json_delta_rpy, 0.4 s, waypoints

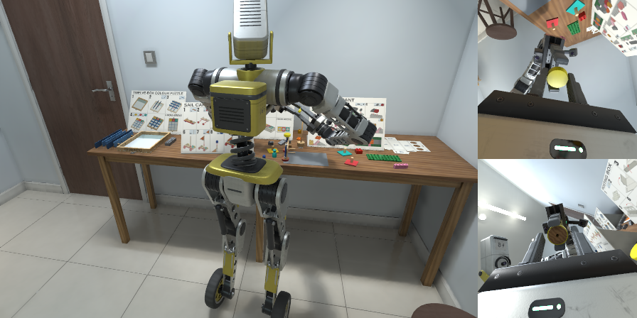R 469 -99 245, 18 84 51, 50 36 -79, 52. L 470 -90 251, 0 -90 -43, 87 -22 45, 37. Base. Camera -889 -400 643, 81 40 -44, 43 -90 -3

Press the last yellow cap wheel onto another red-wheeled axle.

{"right": {"position": {"x": -5.7, "y": -20.5, "z": -2.0}, "rotation": {"roll": -0.3, "pitch": 0.0, "yaw": 0.1}}, "left": {"position": {"x": -6.3, "y": 24.7, "z": 5.0}, "rotation": {"roll": 0.2, "pitch": 0.1, "yaw": 0.1}, "grip": 0.24}, "base": {"forward": -0.1, "left": 0.0, "turn_left": 0.0}}
